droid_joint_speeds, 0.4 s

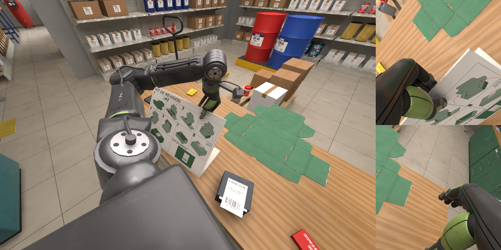R joints 86 30 -62 98 -124 98 -123, 552 -111 1124, 0 0 -100, 100 0 0, 96, tips 15 -12 123, 21 106 124, 4 106 125, -13 107 122, -28 104 102. L joints 72 79 -58 121 79 -105 44, 345 384 1039, -47 11 -87, -87 -20 45, 0, tips 15 -40 124, 19 -52 125, 3 -52 124, -13 -51 122, -29 -51 110. Torso joints 444. Base. Head 57 46. Camera 67 70 1414, 37 59 -72, 84 -54 0

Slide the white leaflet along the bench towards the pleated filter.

[0.00, 0.00, 0.00, 0.00, 0.00, 0.00, 0.00, 0.00, 0.000, 0.000, 0.000, 0.000, 0.000, 0.000, 0.000, 0.000, 0.000, 0.000, 0.000, 0.000, 0.000, 0.000, 0.000, 0.03, 0.11, 0.04, 0.02, 0.07, -0.02, -0.09, 1.00, 0.000, 0.000, 0.000, 0.000, 0.003, -0.001, 0.000, 0.000, 0.000, 0.000, 0.000, 0.000, 0.000, 0.000, 0.000, 0.000, 0.000, 0.000, 0.000, 0.00, 0.00]
